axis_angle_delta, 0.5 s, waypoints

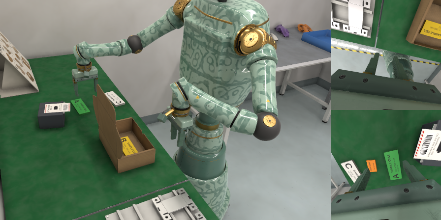R 522 -325 121, -1 1 -100, 100 5 -1, 86. L 353 247 181, -1 0 -100, -1 -100 0, 36. Base. Camera 869 977 880, -45 -71 -54, -87 49 7

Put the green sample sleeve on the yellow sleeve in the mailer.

right position: 2.5 -4.6 -4.9; rotation: -0.58 -0.81 -0.12 0.6
left position: 0.0 0.0 0.0
base: 0.0 0.0 0.0
